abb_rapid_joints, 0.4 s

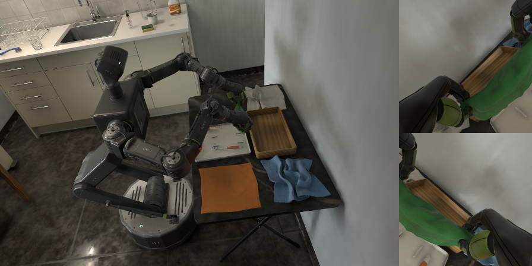R joints 87 35 -77 101 47 -76 59, 593 -106 144, 21 0 -98, 97 12 21, 2, tips 16 41 123, 24 58 125, 7 58 125, -10 43 56, -22 42 51. L joints 91 35 -82 101 49 -73 61, 591 102 144, 21 0 -98, -97 14 -20, 2, tips 16 -40 123, 24 -58 125, 6 -57 125, -11 -43 56, -22 -42 51. Torso joints 255. Base. Camera 513 -1090 1029, -10 74 -66, 99 0 -15
T_ROB_R: MoveAbsJ [87.0,35.0,-77.4,100.5,47.1,-75.9,59.1], vmax, fine, tool0;
T_ROB_R: g_MoveTo 2.4;
T_ROB_R: Set_thumb [16.1,40.6,122.8];
T_ROB_R: Set_index [23.6,58.0,125.0];
T_ROB_R: Set_middle [6.7,58.1,124.7];
T_ROB_R: Set_ring [-10.2,42.7,56.1];
T_ROB_R: Set_little [-21.7,42.1,51.1];
T_ROB_L: MoveAbsJ [90.7,35.4,-82.2,100.7,49.4,-73.0,60.5], vmax, fine, tool0;
T_ROB_L: g_MoveTo 2.4;
T_ROB_L: Set_thumb [16.0,-40.0,123.3];
T_ROB_L: Set_index [24.1,-57.6,125.1];
T_ROB_L: Set_middle [5.7,-57.2,125.0];
T_ROB_L: Set_ring [-10.5,-43.2,56.3];
T_ROB_L: Set_little [-22.1,-41.6,51.3];
Set_torso [254.7];
Set_base [0.0,0.0,0.0];

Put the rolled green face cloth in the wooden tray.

T_ROB_R: MoveAbsJ [85.9,31.9,-77.3,91.2,44.3,-69.8,55.1], vmax, fine, tool0;
T_ROB_R: g_MoveTo 0.0;
T_ROB_R: Set_thumb [16.9,51.1,119.1];
T_ROB_R: Set_index [22.2,50.3,122.1];
T_ROB_R: Set_middle [6.0,52.7,122.1];
T_ROB_R: Set_ring [-10.4,43.0,56.5];
T_ROB_R: Set_little [-21.4,41.3,51.4];
T_ROB_L: MoveAbsJ [89.3,32.1,-82.2,91.5,47.0,-67.6,56.5], vmax, fine, tool0;
T_ROB_L: g_MoveTo 0.0;
T_ROB_L: Set_thumb [16.8,-51.5,119.0];
T_ROB_L: Set_index [22.6,-50.1,122.3];
T_ROB_L: Set_middle [5.7,-50.9,121.9];
T_ROB_L: Set_ring [-10.7,-43.5,56.0];
T_ROB_L: Set_little [-21.7,-41.4,51.9];
Set_base [0.1,0.0,0.0];
